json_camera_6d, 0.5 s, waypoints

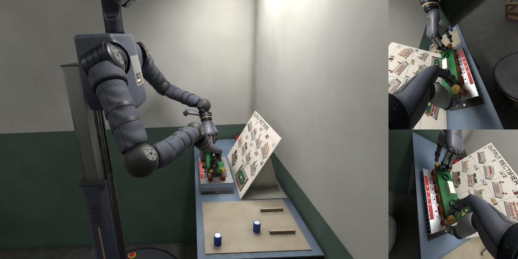R 65 163 1117, 4 95 31, 64 -26 72, 29, tips 15 25 124, 24 69 125, 6 70 126, -10 40 63, -21 39 57. L 66 92 1322, 4 94 33, -22 -31 92, 30, tips 15 -24 124, 24 -69 126, 6 -69 125, -10 -42 60, -22 -41 54. Base. Camera 1475, -4 -95 -32
{"right": {"position": [0.065, 0.163, 1.117], "rotation": [-0.769, -0.165, 0.617, 0.638, -0.261, 0.725], "gripper": 0.029, "thumb": [0.015, 0.025, 0.124], "index": [0.024, 0.069, 0.125], "middle": [0.006, 0.070, 0.126], "ring": [-0.010, 0.040, 0.063], "little": [-0.021, 0.039, 0.057]}, "left": {"position": [0.066, 0.092, 1.322], "rotation": [-0.975, 0.106, -0.197, -0.221, -0.314, 0.923], "gripper": 0.030, "thumb": [0.015, -0.024, 0.124], "index": [0.024, -0.069, 0.126], "middle": [0.006, -0.069, 0.125], "ring": [-0.010, -0.042, 0.060], "little": [-0.022, -0.041, 0.054]}, "base": [0.000, 0.000, 0.000]}

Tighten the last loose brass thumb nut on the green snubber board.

{"right": {"position": [0.067, 0.163, 1.116], "rotation": [-0.971, 0.109, -0.214, -0.238, -0.301, 0.924], "gripper": 0.030, "thumb": [0.015, 0.026, 0.124], "index": [0.024, 0.069, 0.125], "middle": [0.006, 0.069, 0.126], "ring": [-0.010, 0.041, 0.066], "little": [-0.021, 0.039, 0.060]}, "left": {"position": [0.065, 0.093, 1.320], "rotation": [-0.357, 0.320, -0.877, -0.933, -0.081, 0.351], "gripper": 0.030, "thumb": [0.015, -0.024, 0.124], "index": [0.023, -0.069, 0.125], "middle": [0.006, -0.069, 0.125], "ring": [-0.010, -0.042, 0.063], "little": [-0.021, -0.039, 0.059]}, "base": [0.000, 0.000, 0.000]}
